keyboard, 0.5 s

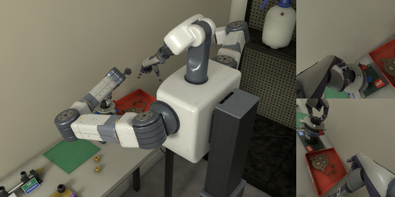R -3 1044 1548, 0 100 0, -97 0 25, 71, tips 15 -12 123, 16 104 124, 6 44 75, -10 40 67, -21 39 62. L -219 1049 1349, 0 100 0, 76 0 -65, 22, tips 16 -28 124, 24 -65 125, 6 -65 125, -10 -43 56, -22 -42 51. Base. Camera 1227, -1 61 80, 100 1 0

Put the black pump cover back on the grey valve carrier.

R> a41 r10 s68 q4 x35 thumb 0 25 1 index 0 -27 1 L> r4 z15 thumb -4 40 12 index 2 -24 5 middle 1 -25 8 ring 0 1 2
